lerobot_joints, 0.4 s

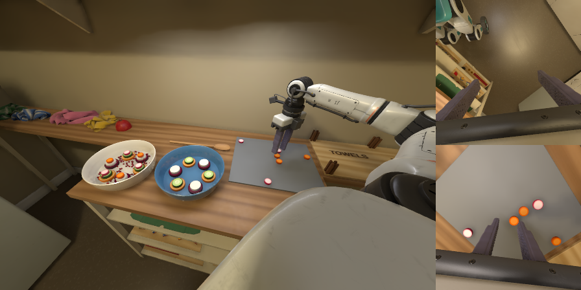R joints 98 101 -94 97 -91 94 9, 310 -589 941, 1 0 -100, -23 -97 0, 41. L joints 14 136 3 93 137 -104 4, 304 447 1235, 0 0 -100, 0 100 0, 128. Torso joints 360. Base. Head -43 38. Camera 133 -59 1343, 58 -54 -61, -68 -73 0
{"right_j1.pos": 97.8, "right_j2.pos": 101.0, "right_j3.pos": -93.6, "right_j4.pos": 97.2, "right_j5.pos": -90.9, "right_j6.pos": 93.8, "right_j7.pos": 9.2, "right_grip.pos": 32, "left_j1.pos": 13.7, "left_j2.pos": 136.0, "left_j3.pos": 3.3, "left_j4.pos": 92.7, "left_j5.pos": 137.1, "left_j6.pos": -104.0, "left_j7.pos": 4.5, "left_grip.pos": 100, "t1.pos": 360.4, "forward.pos": 0.0, "left.pos": 0.0, "turn_left.pos": 0.0, "pan.pos": -43.1, "tilt.pos": 37.8}

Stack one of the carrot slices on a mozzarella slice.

{"right_j1.pos": 97.2, "right_j2.pos": 103.0, "right_j3.pos": -92.9, "right_j4.pos": 96.1, "right_j5.pos": -91.4, "right_j6.pos": 94.1, "right_j7.pos": 6.3, "right_grip.pos": 32, "left_j1.pos": 13.8, "left_j2.pos": 136.0, "left_j3.pos": 3.3, "left_j4.pos": 92.8, "left_j5.pos": 137.1, "left_j6.pos": -103.9, "left_j7.pos": 4.5, "left_grip.pos": 100, "t1.pos": 360.4, "forward.pos": 0.0, "left.pos": 0.0, "turn_left.pos": 0.0, "pan.pos": -43.0, "tilt.pos": 37.8}
